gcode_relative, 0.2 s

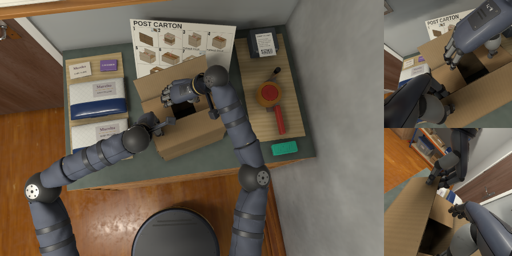R 667 -86 1095, 11 2 -99, -10 100 1, 96, tips 17 -8 123, 21 106 124, 4 104 126, -13 106 121, -28 103 103. L 564 -12 1098, -17 -32 -93, -91 -30 28, 0, tips 16 -39 123, 19 -52 125, 4 -51 124, -12 -50 122, -28 -49 109. Base. Camera 352 -105 2034, 23 -1 -97, -4 -100 0

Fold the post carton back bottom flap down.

T1 G91 G1 X6.5 Y-2.1 Z41.9 A3.9 B1.1 C-8.2 S96.0
T1 M100 (thumb) -2.3 -3.3 -0.1
T1 M100 (middle) 0.0 2.5 -1.1
